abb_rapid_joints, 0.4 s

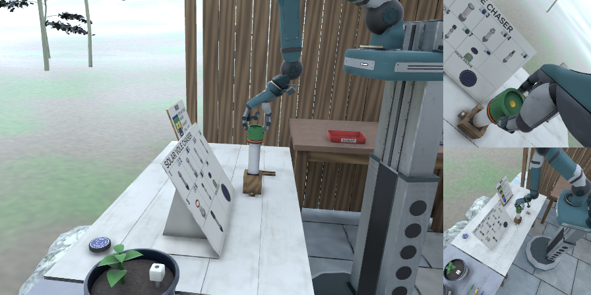R joints 7 51 136 -44 0, 456 -36 251, 0 0 -100, 99 -13 0, 37, tips 18 12 124, 13 83 125, 6 44 70. Torso joints 949. Base. Camera 674 1133 561, -8 -95 -31, -100 8 1
MoveAbsJ [7.5,51.3,135.6,-44.0,0.1], vmax, fine, tool0;
g_MoveTo 36.6;
Set_thumb [18.1,11.8,124.4];
Set_index [12.8,82.6,125.2];
Set_middle [6.2,44.1,70.3];
Set_torso [949.3];
Set_base [0.0,0.0,0.0];

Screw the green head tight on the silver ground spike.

MoveAbsJ [7.6,51.3,135.5,-43.9,0.1], vmax, fine, tool0;
g_MoveTo 33.4;
Set_thumb [-7.9,15.9,123.5];
Set_index [38.0,77.8,125.2];
Set_middle [6.2,44.1,69.6];
Set_base [-0.3,0.0,0.0];
